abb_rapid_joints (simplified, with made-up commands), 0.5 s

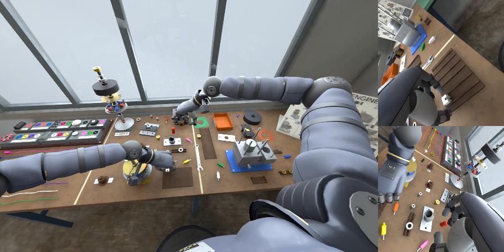R joints 100 59 -104 108 100 -47 -11, 520 -189 973, 0 0 -100, 56 83 0, 20, tips 17 22 106, 17 72 108, 6 43 74, -10 40 66, -21 39 60. L joints 83 21 -112 97 102 -32 -51, 428 -53 806, 16 -7 -98, 38 92 0, 20, tips 15 -22 124, 15 -71 125, 6 -44 74, -10 -40 66, -21 -39 60. Torso joints 675. Base. Head -24 45. Camera 125 -33 1389, 65 -29 -71, -41 -91 0
T_ROB_R: MoveAbsJ [100.4,59.5,-104.4,108.4,99.5,-46.6,-10.6], v10, fine, tool0;
T_ROB_R: g_MoveTo 20.3;
T_ROB_R: Set_thumb [17.2,22.1,106.1];
T_ROB_R: Set_index [16.6,71.5,108.1];
T_ROB_R: Set_middle [6.0,43.3,74.4];
T_ROB_R: Set_ring [-10.0,39.9,66.0];
T_ROB_R: Set_little [-21.5,38.9,59.7];
T_ROB_L: MoveAbsJ [82.6,21.1,-112.1,97.4,101.9,-32.2,-51.4], v10, fine, tool0;
T_ROB_L: g_MoveTo 20.0;
T_ROB_L: Set_thumb [14.6,-22.2,124.0];
T_ROB_L: Set_index [15.2,-70.9,125.2];
T_ROB_L: Set_middle [5.8,-43.7,73.9];
T_ROB_L: Set_ring [-10.0,-40.5,65.8];
T_ROB_L: Set_little [-21.4,-39.1,59.5];
Set_torso [674.6];
Set_base [0.0,0.0,0.0];
Set_head [-24.0,44.9];

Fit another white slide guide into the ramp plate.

T_ROB_R: g_MoveTo 20.6;
T_ROB_R: Set_thumb [17.1,22.0,106.1];
T_ROB_R: Set_index [16.5,72.1,108.2];
T_ROB_R: Set_middle [6.1,43.3,73.7];
T_ROB_R: Set_ring [-10.0,39.9,65.1];
T_ROB_R: Set_little [-21.5,39.0,59.1];
T_ROB_L: MoveAbsJ [82.2,21.0,-112.1,97.1,101.7,-32.1,-51.7], v10, fine, tool0;
T_ROB_L: g_MoveTo 13.9;
T_ROB_L: Set_thumb [15.6,-25.7,124.0];
T_ROB_L: Set_index [15.2,-67.4,125.2];
T_ROB_L: Set_middle [5.7,-43.6,73.9];
T_ROB_L: Set_ring [-10.1,-40.6,65.5];
T_ROB_L: Set_little [-21.2,-39.2,59.6];
